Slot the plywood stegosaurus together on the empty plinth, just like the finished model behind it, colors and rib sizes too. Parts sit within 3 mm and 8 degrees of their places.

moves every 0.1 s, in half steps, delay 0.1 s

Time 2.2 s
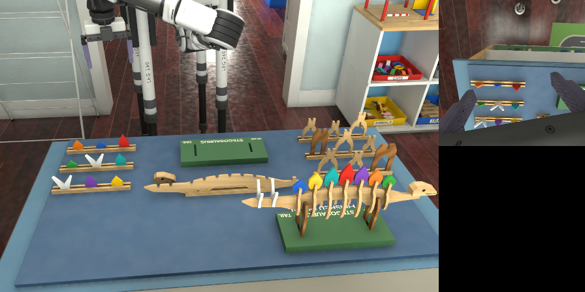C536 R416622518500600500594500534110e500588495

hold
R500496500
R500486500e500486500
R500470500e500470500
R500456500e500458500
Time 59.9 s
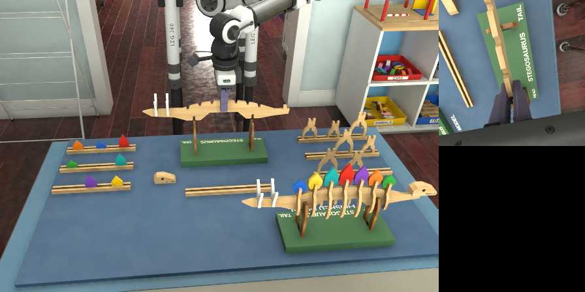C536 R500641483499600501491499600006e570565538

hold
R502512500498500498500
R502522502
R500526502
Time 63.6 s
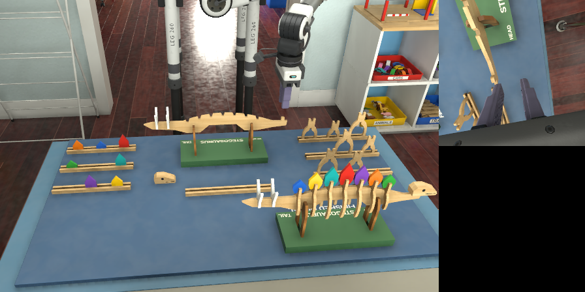C536 R550645497500600500492500600026e582569582

R587538524
R573544519
R548542512
R524536507
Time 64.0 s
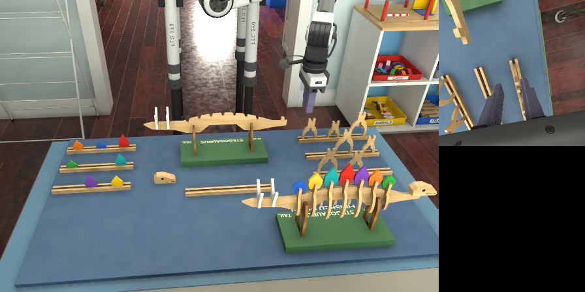C536 R568653501500600500492500600026e582576589

R508522502
hold
hold
hold
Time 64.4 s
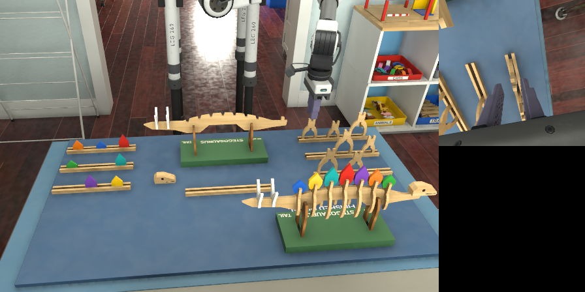C536 R569657502500600500492500600026e583577589

R504514502
R506528502
R504534502
R500532500
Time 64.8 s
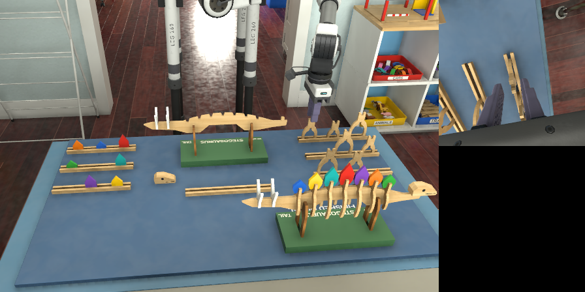C536 R570662502500600500492500600026e583579589

R500520500
hold
hold
R500500502500500500474
hold
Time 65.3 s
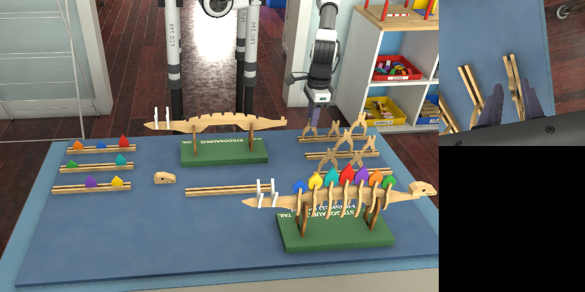C536 R570664502500600500492500600026e583581588

hold
hold
hold
hold
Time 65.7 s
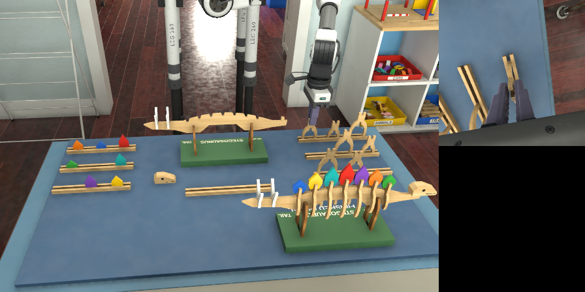C536 R570664502500600500492500600006e583581588

hold
hold
R500496500
R500478500500502500500
R498454500500506500500
